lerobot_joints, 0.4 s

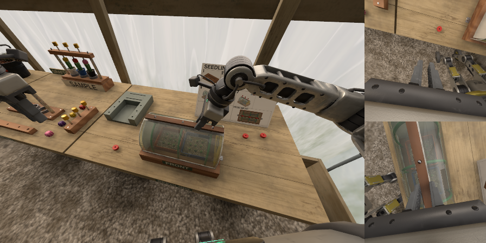R joints 72 46 -71 119 -98 81 0, 403 -98 207, 12 32 -94, 94 -35 0, 21. L joints 84 72 -66 104 -87 108 12, 401 371 292, -1 -1 -100, -34 -94 1, 14. Torso joints 473. Base. Head -6 47. Camera 119 -8 532, 68 -7 -73, -10 -99 0
{"right_j1.pos": 72.1, "right_j2.pos": 46.3, "right_j3.pos": -71.2, "right_j4.pos": 118.8, "right_j5.pos": -98.4, "right_j6.pos": 80.6, "right_j7.pos": 0.0, "right_grip.pos": 19, "left_j1.pos": 84.0, "left_j2.pos": 72.1, "left_j3.pos": -66.0, "left_j4.pos": 103.7, "left_j5.pos": -86.6, "left_j6.pos": 108.2, "left_j7.pos": 11.9, "left_grip.pos": 12, "t1.pos": 473.3, "forward.pos": 0.0, "left.pos": 0.0, "turn_left.pos": 0.0, "pan.pos": -6.0, "tilt.pos": 47.0}

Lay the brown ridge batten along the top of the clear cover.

{"right_j1.pos": 71.4, "right_j2.pos": 46.2, "right_j3.pos": -71.7, "right_j4.pos": 118.7, "right_j5.pos": -99.5, "right_j6.pos": 80.1, "right_j7.pos": -0.1, "right_grip.pos": 0, "left_j1.pos": 84.0, "left_j2.pos": 72.1, "left_j3.pos": -66.0, "left_j4.pos": 103.7, "left_j5.pos": -86.6, "left_j6.pos": 108.2, "left_j7.pos": 11.9, "left_grip.pos": 12, "t1.pos": 473.3, "forward.pos": -0.1, "left.pos": 0.1, "turn_left.pos": 0.0, "pan.pos": -6.1, "tilt.pos": 47.0}
